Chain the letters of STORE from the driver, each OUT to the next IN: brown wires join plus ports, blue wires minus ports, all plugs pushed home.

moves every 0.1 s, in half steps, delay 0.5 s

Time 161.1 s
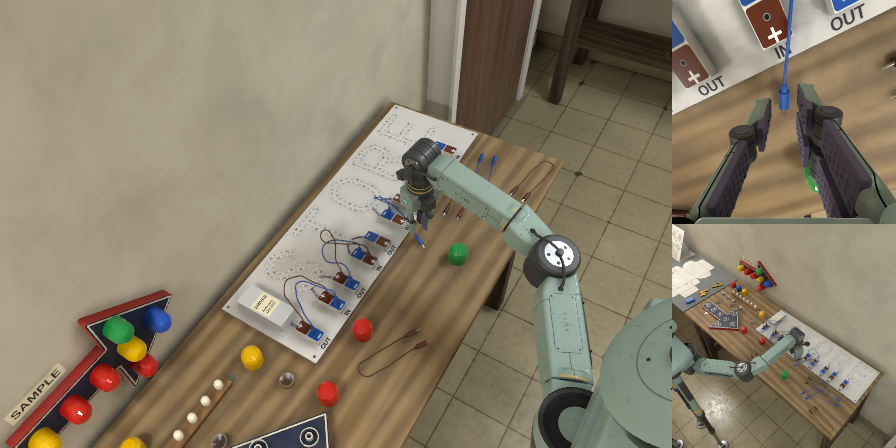C551 R532805492499600502585500552022e594762428

R500508500
hold
R500500500
R500498500500500500488
hold
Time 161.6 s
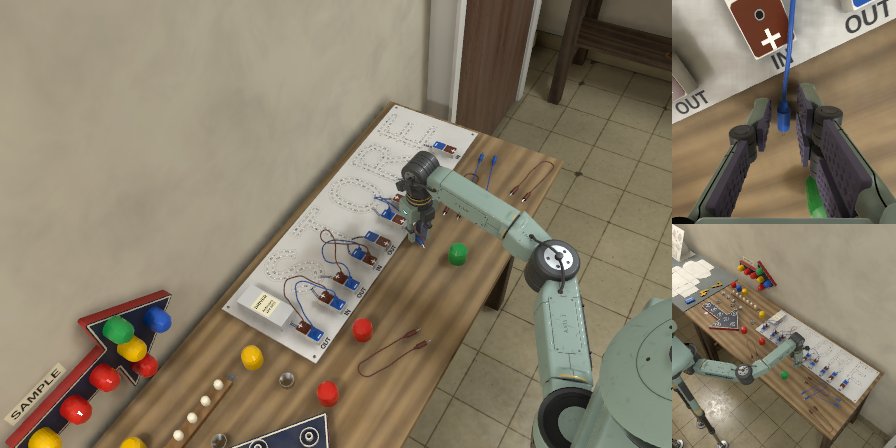C551 R532816493499600502585500552022e596767428

hold
hold
hold
hold
hold
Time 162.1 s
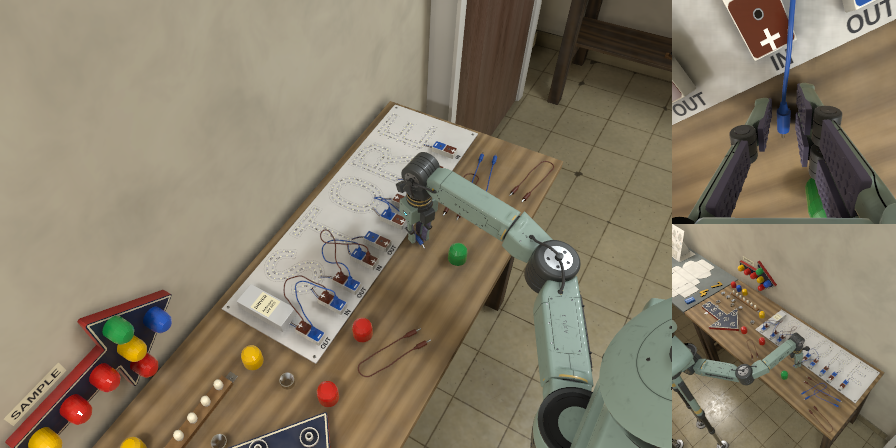C551 R532816493499600502585500552021e596768428

hold
R500480500
R498454501501500502500
R492420501506494511500
R485398499513486518500
R474390499523478528500
R458398497528474534500
R436424494533472537500
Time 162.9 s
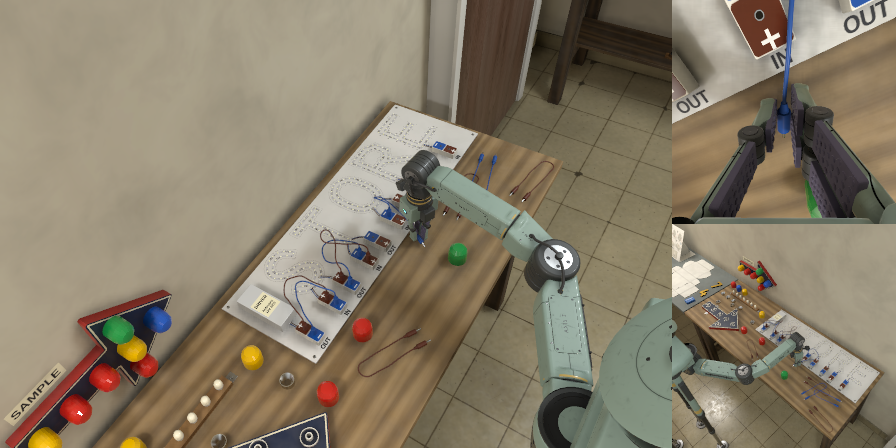C551 R532813493499600502585500552011e596767428

R414454494535472536500
R405498497537472535500
R408538500538474533500
R429570503531480527500e520594503
R451580506524486519500e515586499
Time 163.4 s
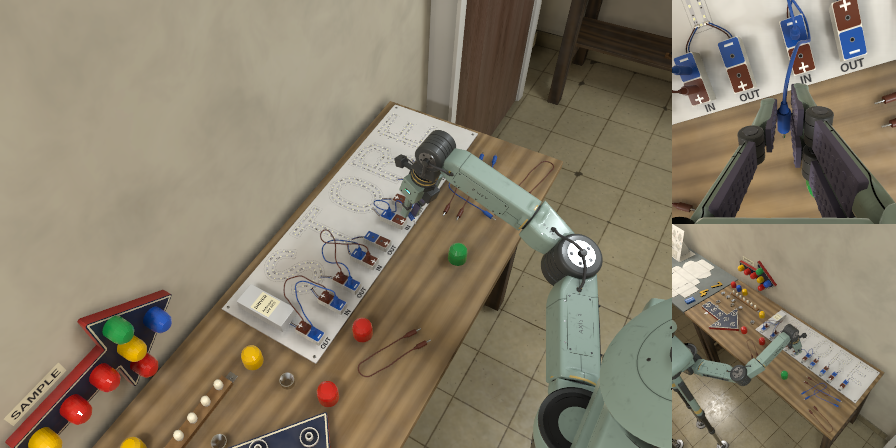C551 R526790492479597515576507564011e603759426

R471572509515494511500
R488550507
R494522502
hold
R500504500
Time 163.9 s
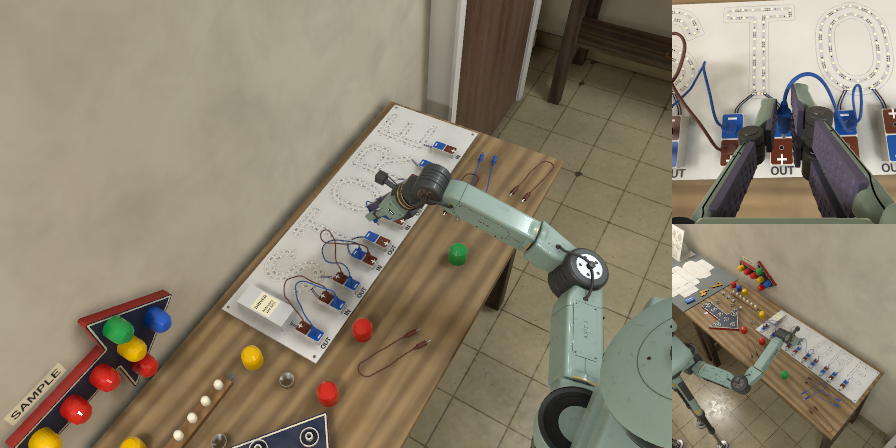C551 R503793492446576536556502583011e610772426

hold
hold
hold
R504504499
R505508496
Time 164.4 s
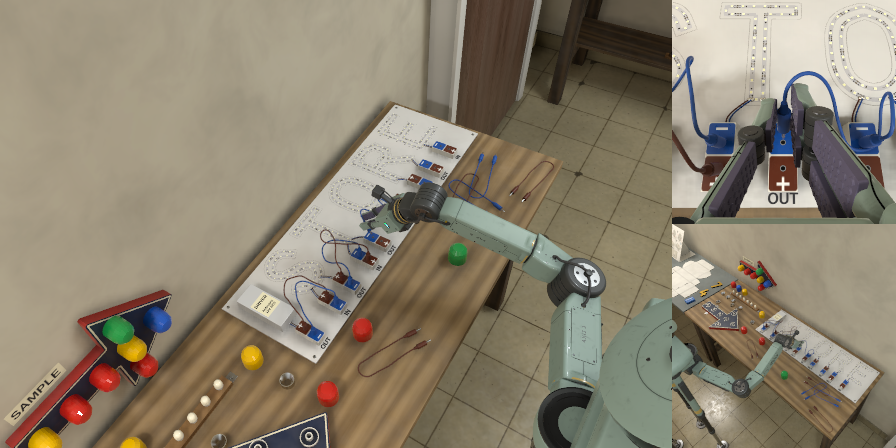C551 R500802493443572538555500583011e611781425

R503510497
R502508499
R500508500
R500510500
R500508500
R502504499
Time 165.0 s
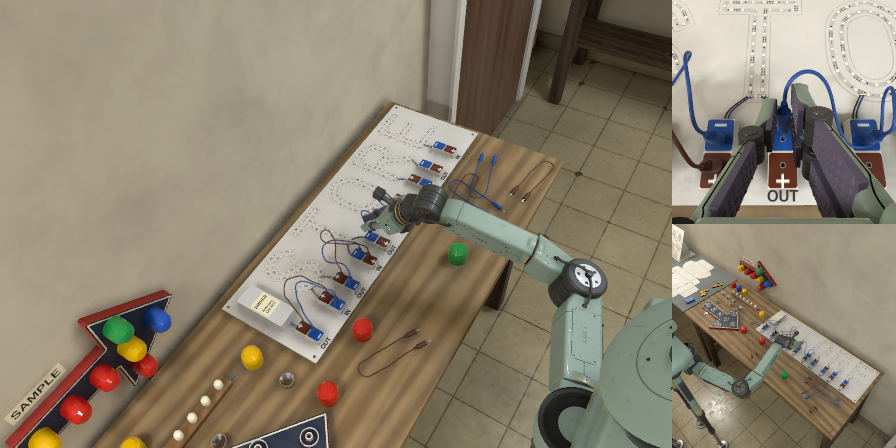C551 R501803492443573538555500583011e611782425

R502502499
R502504499
hold
hold
R500500500
